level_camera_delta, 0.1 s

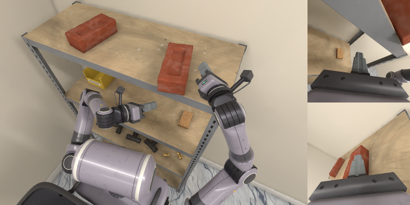R 162 417 450, -13 13 98, 78 62 3, 0. L -8 608 430, 80 33 49, 59 -56 -59, 0. Camera 2004, -1 81 59, 100 1 0

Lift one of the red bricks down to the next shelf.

R501503499490490505500 L481450493497501498500
